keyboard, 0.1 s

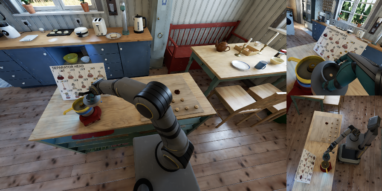R -343 501 378, -43 88 -19, -41 0 91, 39, tips 13 5 105, 13 74 105, 5 38 52. Base. Head -8 52. Camera 724, 0 79 62, 100 0 0

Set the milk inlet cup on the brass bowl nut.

> x15 B 0 22 0.0
